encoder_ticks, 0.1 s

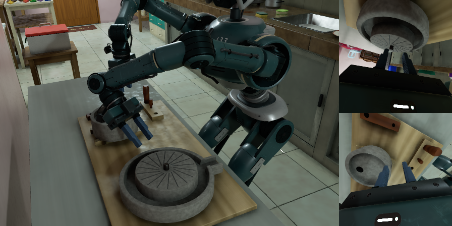R joints 125 25 -121 99 -60 73 -65, 446 -100 164, 0 0 -100, -81 -59 0, 37. L joints 113 12 -135 67 -69 111 -23, 496 259 150, -36 64 -68, -87 -49 0, 38. Torso joints 258. Base. Camera 702 971 637, -33 -81 -48, -92 39 -3
3473,2333,671,3179,1369,2879,1303,37,3328,2189,516,2806,1260,3307,1782,38,258,0,0,2048

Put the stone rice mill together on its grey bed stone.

3449,2261,679,3133,1381,2857,1365,37,3320,2165,568,2758,1293,3267,1797,38,257,0,0,2048
